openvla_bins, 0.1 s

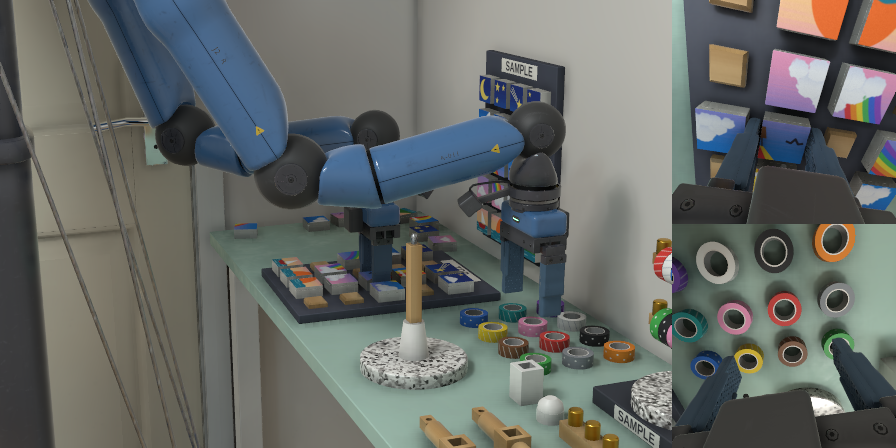R 261 95 1502, 1 96 26, 32 24 -91, 94. L 61 82 1744, 1 96 27, -29 -25 92, 46. Base. Camera 568, -1 -96 -26

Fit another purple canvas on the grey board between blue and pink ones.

128 128 128 128 128 128 255 128 126 127 128 128 128 125 128 128 128
